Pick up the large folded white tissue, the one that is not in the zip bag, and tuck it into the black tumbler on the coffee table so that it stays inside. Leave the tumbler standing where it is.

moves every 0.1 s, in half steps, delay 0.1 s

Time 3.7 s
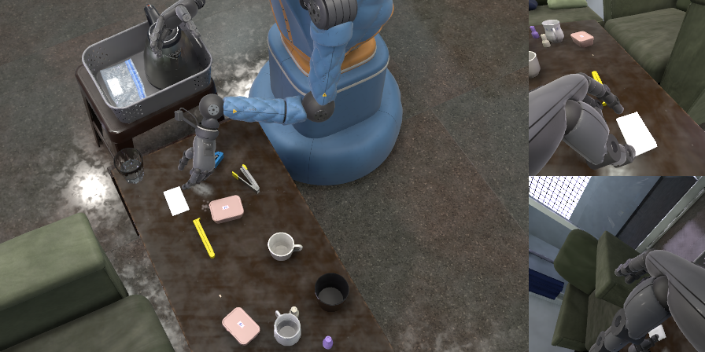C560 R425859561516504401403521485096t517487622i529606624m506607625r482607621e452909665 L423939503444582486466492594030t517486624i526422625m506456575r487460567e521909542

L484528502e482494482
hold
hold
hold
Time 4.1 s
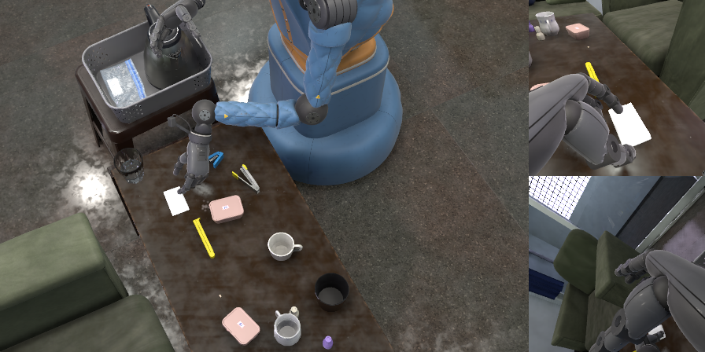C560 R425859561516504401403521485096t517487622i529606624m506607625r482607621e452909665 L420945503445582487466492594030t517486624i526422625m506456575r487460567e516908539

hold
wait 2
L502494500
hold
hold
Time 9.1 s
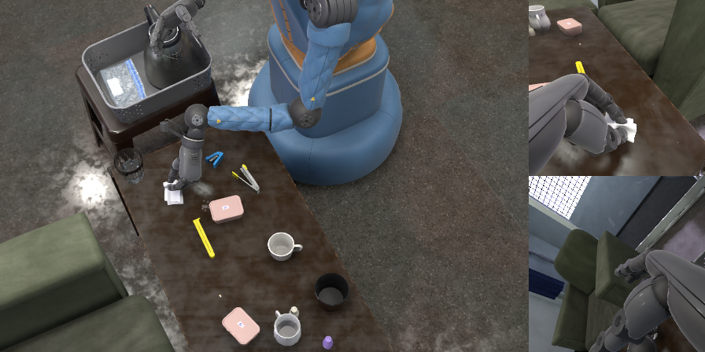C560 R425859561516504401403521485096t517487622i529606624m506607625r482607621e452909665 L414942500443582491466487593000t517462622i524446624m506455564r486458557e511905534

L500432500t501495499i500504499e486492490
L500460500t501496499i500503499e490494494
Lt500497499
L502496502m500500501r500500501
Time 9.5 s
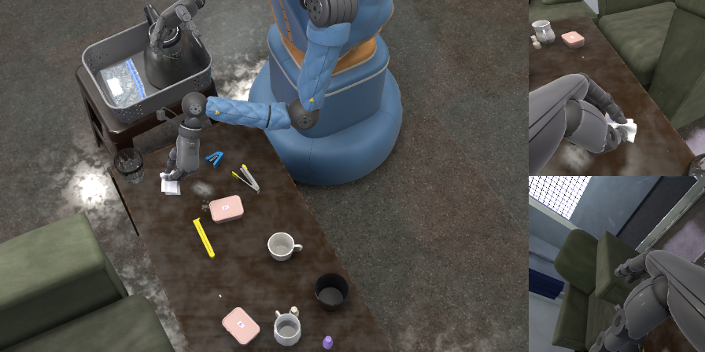C560 R426859561516503401403521485096t517487622i529606624m506607625r482607621e452909665 L414931500444582491466487593000t517461622i524446624m506455565r486457557e510904532

hold
hold
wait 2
L508472494500498498500
L518446486500496498500
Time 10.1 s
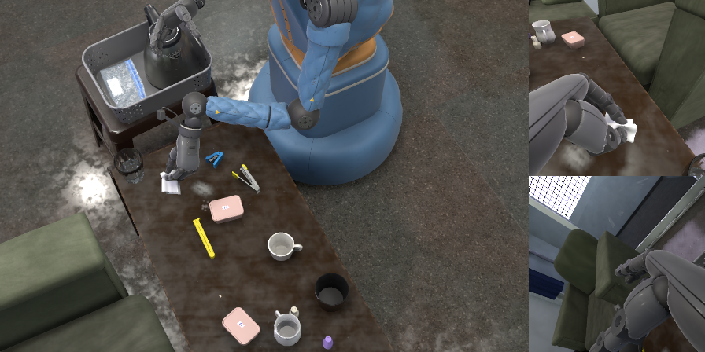C560 R425859561516504401403521485096t517487622i529606624m506607625r482607621e452909665 L415930500444582491466487593000t517461622i524446624m506455565r487457558e510904532

L538434470500494496500
L561438457500492494500e522490464
L573448447502492494500e536488460
L577458443502492494500t501495499i500504499e540488464
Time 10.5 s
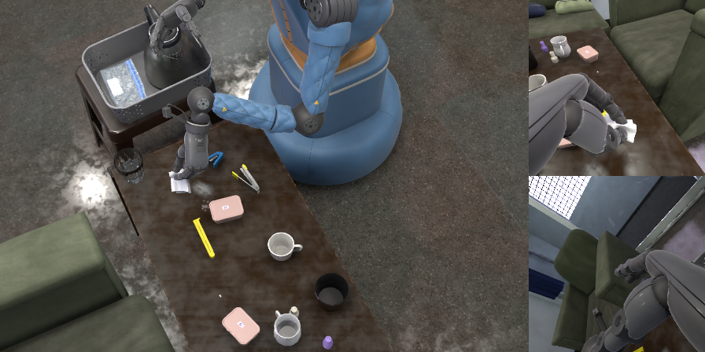C560 R425859561516504401403521485096t517487622i529606624m506607625r482607621e452909665 L425917492447584488461488591000t517461622i524446624m506455565r487457558e513902527

L581464441500490494500t501496499i500503499m500500499r500500499e544488467
L581472441500490492500t501497499e546486469
L581476441500490492500m500501500r500501500e546484471
L583478439500488492500e546484473
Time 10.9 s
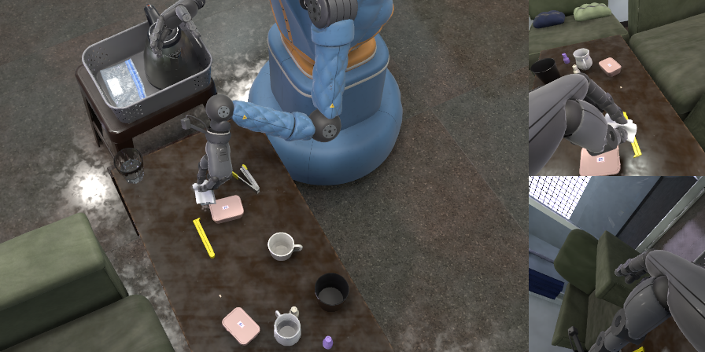C560 R426859561516504401403521485096t517487622i529606624m506607625r482607621e452909665 L443910478452587486454489588000t517461622i524446624m506455565r486457557e523900519

L583484439502488492500m500500501e546484477
L583484439500488492500e546482479
L583486439500488490500e546480481
L583490439500488490500e544480483
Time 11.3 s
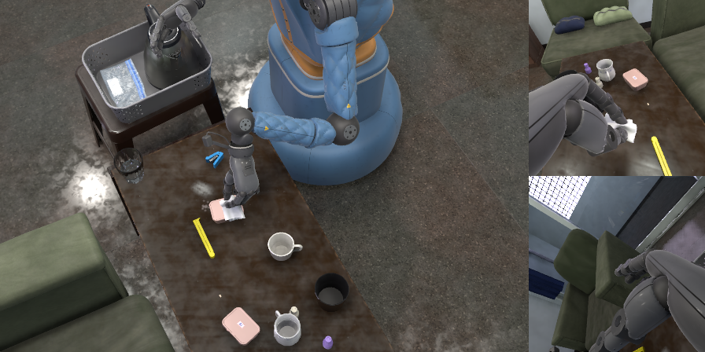C560 R426859561516504401403521485096t517487622i529606624m506607625r482607621e452909665 L462907464459590482446492583000t517462622i524446624m506455566r487458558e535896514

L583492439500488492500e544480487
L583494439500488492500e542480489
L585494439500488492500
L585498439500490492500
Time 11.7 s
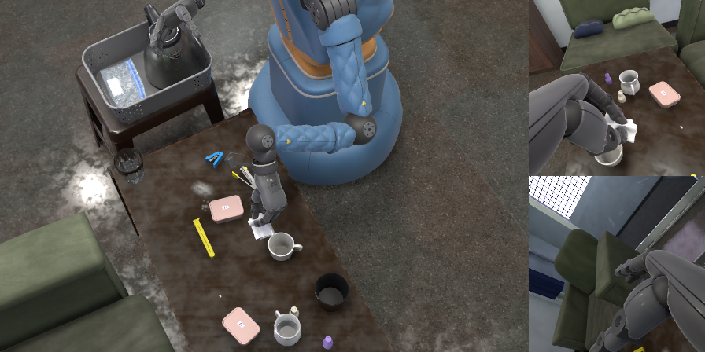C560 R426859561516504401403521485096t517487622i529606624m506607625r482607621e452909665 L481907450467592480438495578000t517462622i524446624m506455566r487458558e546891511

L583500439500490492500
L583502439500490492500
L583508439500490492500e530480492
L581512441500490494500t501496499e526480492
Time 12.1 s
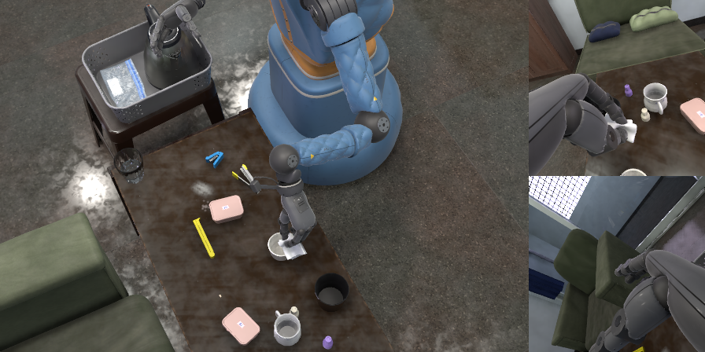C560 R426859561516504401403521485096t517487622i529606624m506607625r482607621e452909665 L499908436473594479432497573000t517462622i524446624m506455566r487458558e554888510

L573514447500492496500t501495499i500505499m500500499r500499500e520484496
L565518455500494496500t501493498i500506498r500499499
L548522467t501492498i499507497m500500498
L530526480t501490497i499509496
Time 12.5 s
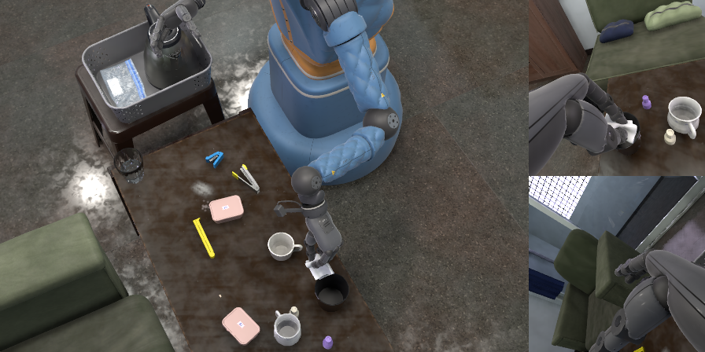C560 R426859561516504401403521485096t517487622i529606624m506607625r482607621e452909665 L515912424478595478428499570000t517461623i524447624m506455565r486458558e559884509

L514516492t501492498i499507497
L504500500498500498500t501496499i500504499
L500494502t501497499i500503499m500500501
L500496502i500504499r500500501
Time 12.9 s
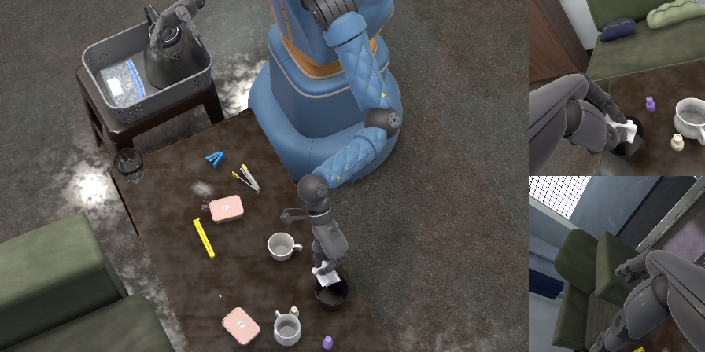C560 R426859561516504401403521485096t517487622i529606624m506607625r482607621e452909665 L518916422479595478428500570000t516461623i524446624m506455564r486457557e560884510

Lt501496499
Lm500500501
hold
L498496504
Lm500500501
hold
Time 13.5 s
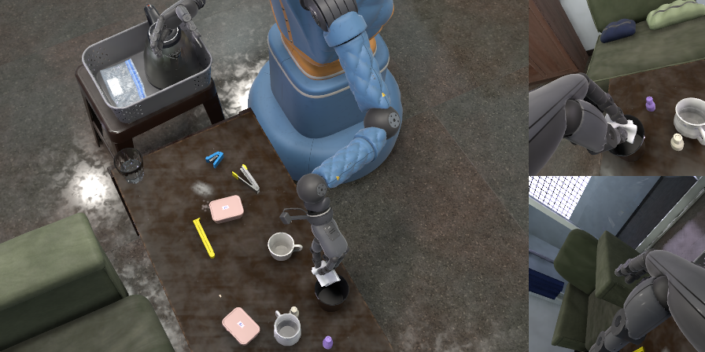C560 R426859561516504401403521485096t517487622i529606624m506607625r482607621e452909665 L517916422479595478428500570000t517461623i524446624m506455565r486457558e560884510

hold
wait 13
L508504498
L514514494
L516526492
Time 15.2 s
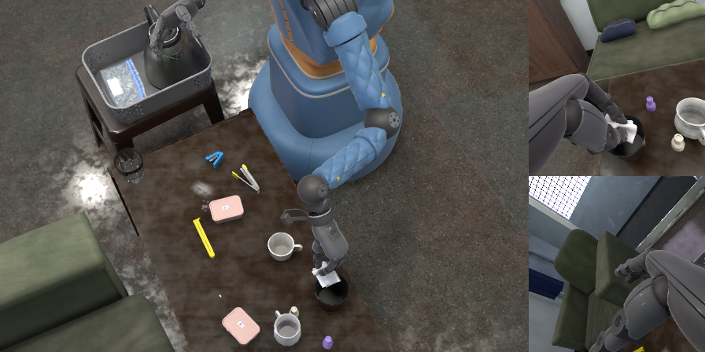C560 R426859561516504401403521485096t517487622i529606624m506607625r482607621e452909665 L518917421479595478428500570000t517461623i524446624m506455566r487457558e560885510

L516534490
L514542488
L510544488
L508544488
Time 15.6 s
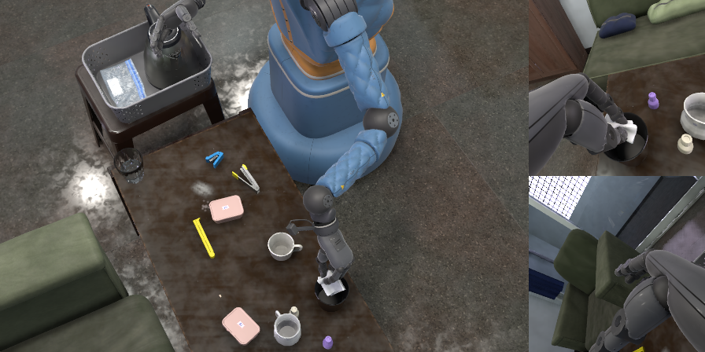C560 R426859561516504401403521485096t517487622i529606624m506607625r482607621e452909665 L521926419479595478428500570000t517461623i524446624m506455566r486457558e560886512

L508542490e490504496
L506538492
L506530492
L504522494
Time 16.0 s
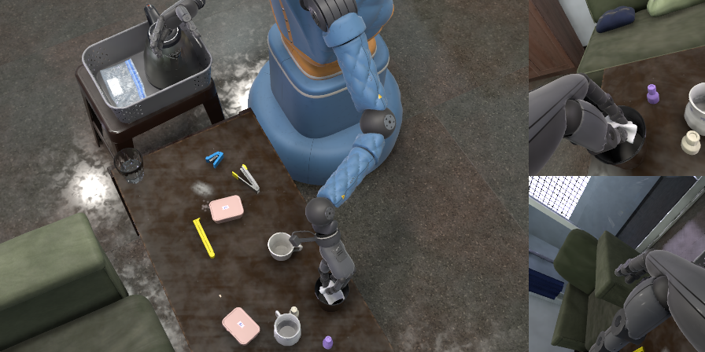C560 R426859561516504401403521485096t517487622i529606624m506607625r482607621e452909665 L523936416479595478428500570000t517461623i524446624m506455566r487457558e558887512

L502514498
L502506500
hold
hold
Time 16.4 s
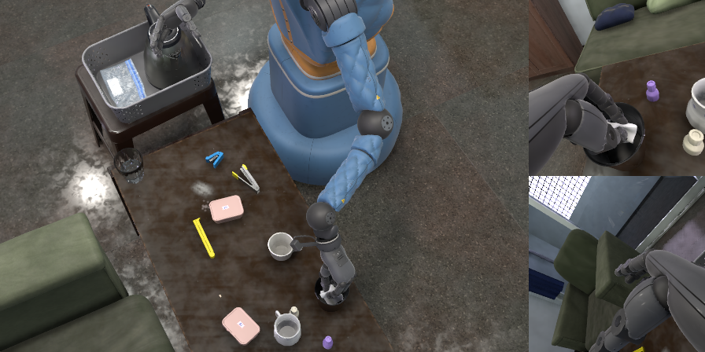C560 R426859561516504401403521485096t517487622i529606624m506607625r482607621e452909665 L523939415479595478428500570000t517461623i524446624m506455566r486457558e556888511

hold
Lr500501501
Lt501500499i500500499m500501502r500501503
Lt500506500i500494500m500500506r500501505
Lt500510501i501490501m500500506r500501506
Lm500500506r500501505
Lm500500504r500501504
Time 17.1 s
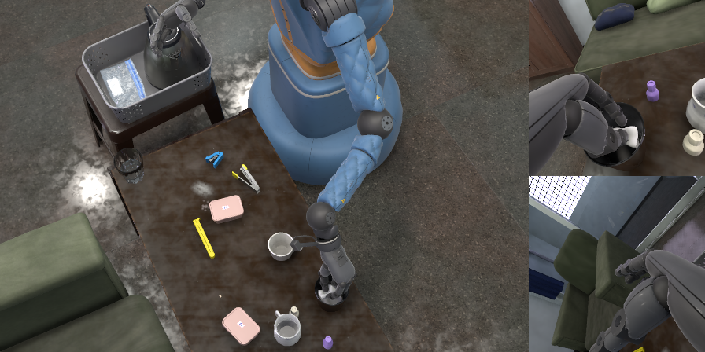C560 R426859561516504401403521485096t517487622i529606624m506607625r482607621e452909665 L523939415479595478428500570001t517466623i525441624m506456571r487459563e556888512

Lt500502500
Lm500500501
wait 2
L500494502t500503500i500498500
L502490502
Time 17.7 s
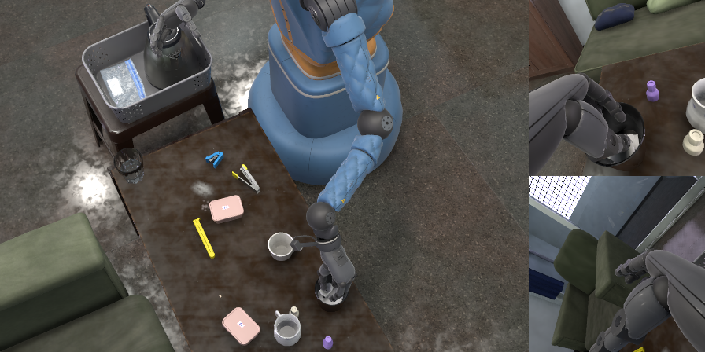C560 R426859561516504401403521485096t517487622i529606624m506607625r482607621e452909665 L523939415479595478428500570009t517471624i525436625m506456575r487460567e556888512

L502486504i500498500
L502484504t500504500i500496500
L502482504t500502500i500497500
L504476504t500506500i500494500
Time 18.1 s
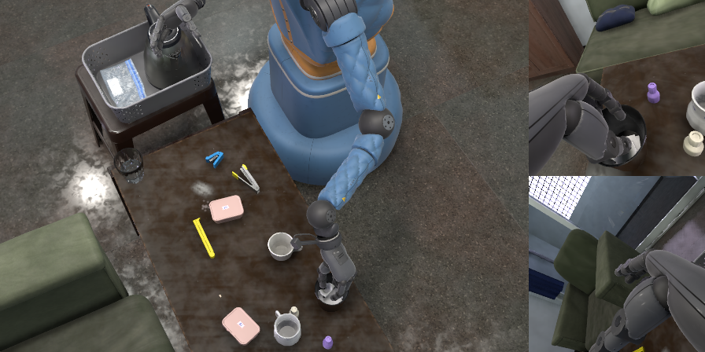C560 R426859561516504401403521485096t517487622i529606624m506607625r482607621e452909665 L523937415479595477428500570014t516475624i525433625m506456575r487460567e557888512

L504468506t500502500i500498500
L504456506t500506500i500494500
L506450510t500502500i500498500
L506448522t501507500i501494500
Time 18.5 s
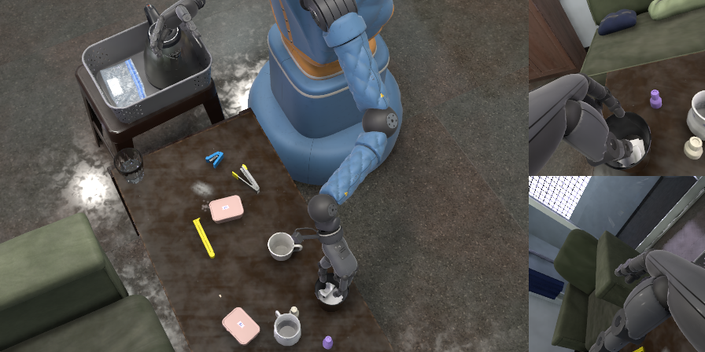C560 R426859561516504401403521485096t517487622i529606624m506607625r482607621e452909665 L524930416479595477428500570022t516480624i526427625m506456575r487460567e559887512

L504448538t500511500i501490500e526494510
L501452556t500512500i501489500e530498520
L499454566t500508500e526504526
L497462564e522508526
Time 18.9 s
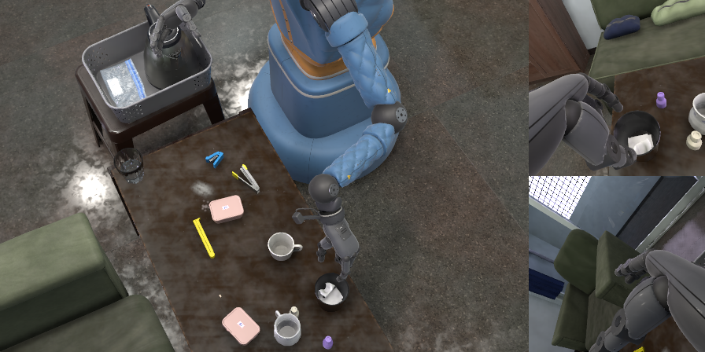C560 R426859561516504401403521485096t517487622i529606624m506607625r482607621e452909665 L525919426479595477428500570038t517491624i527417625m506456575r487460567e565886515

L497470558e516506522
L497476548
L500480536
L500490520
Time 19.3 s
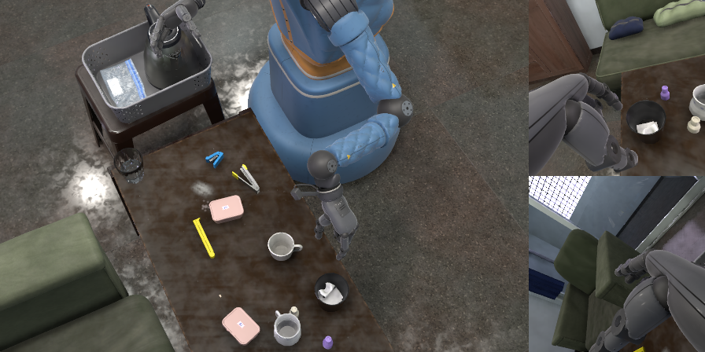C560 R426859561516504401403521485096t517487622i529606624m506607625r482607621e452909665 L524913437479595477428501570040t517493624i527415625m506456575r487460567e570887521

hold
hold
hold
hold
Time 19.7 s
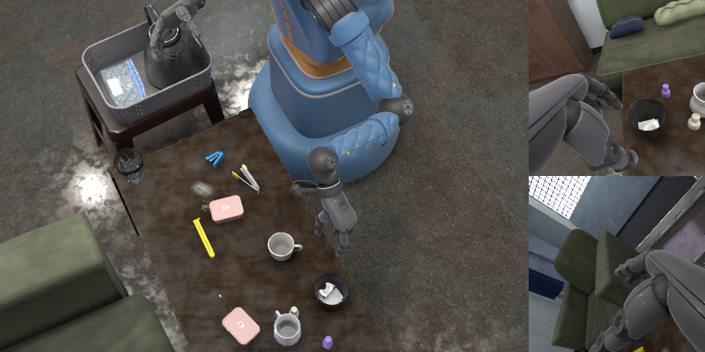C560 R426859561516504401403521485096t517487622i529606624m506607625r482607621e452909665 L524913439479595477428500570040t517493624i527415625m506456575r487460567e570887522

hold
hold
hold
hold
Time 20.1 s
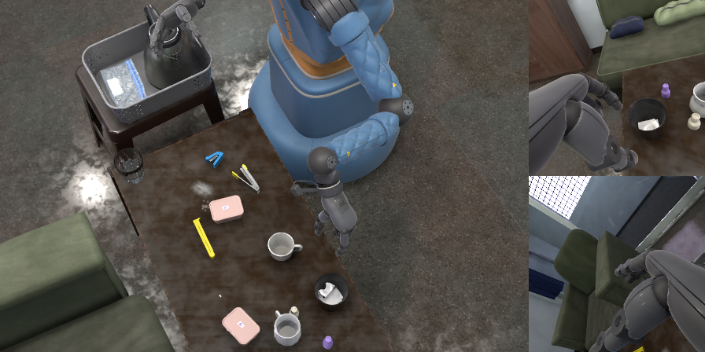C560 R426859561516504401403521485096t517487622i529606624m506607625r482607621e452909665 L524913439479595478428500570040t517493624i527415625m506456575r487460567e570887522

done
